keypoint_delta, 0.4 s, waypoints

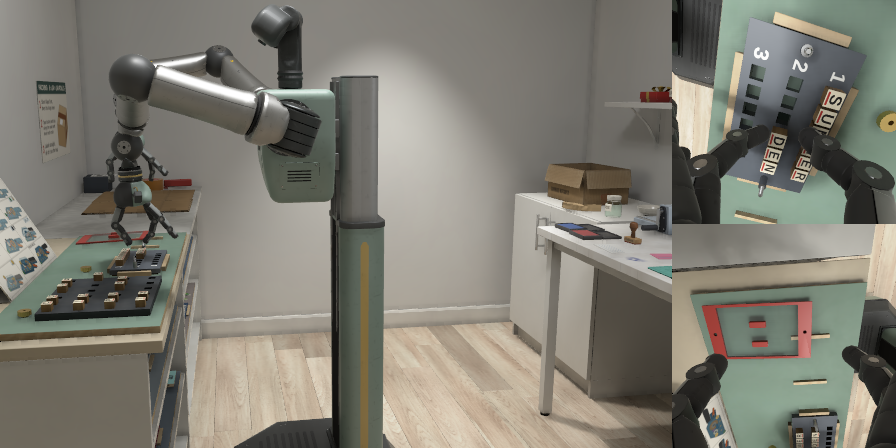R -630 252 2111, 0 100 1, 99 -1 17, 100, tips 0 -59 145, 23 101 130, 0 58 147, -23 102 129. L -506 361 1713, 5 100 1, -93 5 -36, 24, tips 0 22 145, 23 -91 139, 0 -20 147, -23 -89 139. Base. Camera 454, 0 19 98, 100 0 0

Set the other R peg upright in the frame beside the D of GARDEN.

R500500500504500501495500499t500500500i500502499m500500500r500500500 L511497415512499492484500518t500500500i500489491m500500500r500487490 B500500500
